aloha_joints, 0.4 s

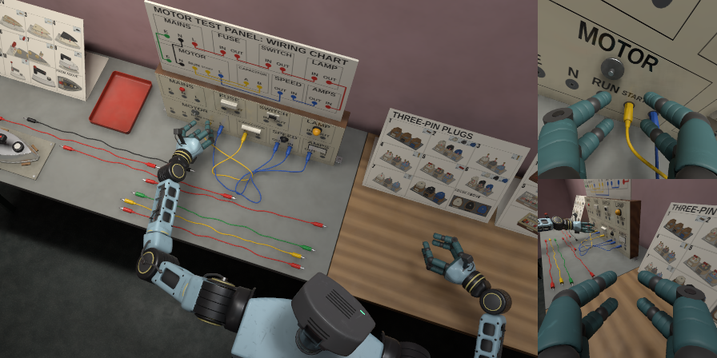R joints -25 49 31 124 113 -59 36, 434 -259 209, 54 79 -29, 82 -57 -1, 22, tips 18 -19 131, 19 19 131, -19 19 131, -19 -20 131. L joints 11 50 -4 71 97 -20 65, 632 518 70, 95 -5 -31, 8 -91 40, 36, tips 19 26 131, 19 -26 131, -19 -25 131, -19 24 131. Torso joints 662. Base. Camera -126 70 1682, 38 10 -92, 32 -95 2
[0.188, 0.870, -0.066, 1.237, 1.690, -0.350, 1.134, 0.32, 0.019, 0.026, 0.131, 0.019, -0.026, 0.131, -0.019, -0.025, 0.131, -0.019, 0.024, 0.131, -0.432, 0.851, 0.545, 2.166, 1.978, -1.025, 0.636, 0.20, 0.018, -0.019, 0.131, 0.019, 0.019, 0.131, -0.019, 0.019, 0.131, -0.019, -0.020, 0.131, 0.662, 0.000, 0.000, 0.000]

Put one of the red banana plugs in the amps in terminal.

[-0.091, 0.939, 0.164, 1.494, 1.896, -0.605, 0.874, 0.32, 0.019, 0.026, 0.131, 0.019, -0.025, 0.131, -0.019, -0.025, 0.131, -0.019, 0.025, 0.131, -0.039, 1.013, 0.074, 2.057, 1.883, -0.807, 0.756, 0.20, 0.018, -0.019, 0.131, 0.019, 0.019, 0.131, -0.019, 0.020, 0.131, -0.019, -0.020, 0.131, 0.663, 0.000, 0.000, -0.001]
